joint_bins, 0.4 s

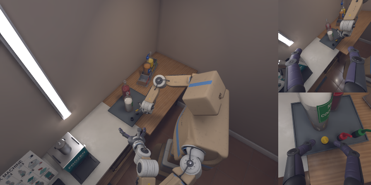R joints 79 1 -123 80 -72 -39 -62, 459 -193 111, 50 -31 -81, -52 -86 1, 51, tips 0 -34 146, 0 34 146. L joints 71 61 -30 141 -71 4 -168, 369 163 487, 48 -70 -53, -87 -43 -23, 126, tips 0 75 146, 0 -74 147. Torso joints 683. Base. Camera 197 542 1397, 20 -57 -80, -95 -32 0

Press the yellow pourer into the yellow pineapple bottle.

110 124 114 93 163 129 99 73 128 133 128 128 124 128 128 128 128 128 128 128 128 255 128 128 128 128 128 128 128 128 128 128
